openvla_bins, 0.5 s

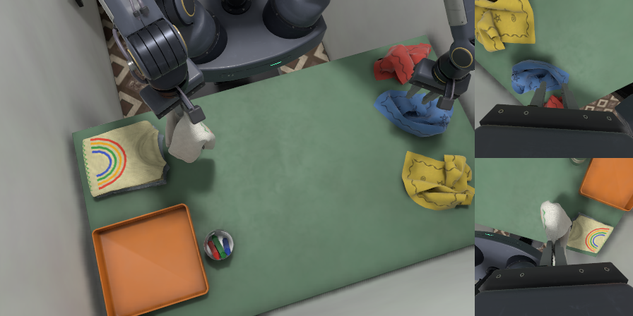R -118 -104 731, 0 25 97, -77 62 -16, 4. L 462 -158 888, 0 25 97, -92 -37 10, 30. Base. Camera 984, 0 -25 -97

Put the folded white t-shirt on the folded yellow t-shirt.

106 126 129 128 143 192 0 128 128 128 128 128 128 70 128 128 128
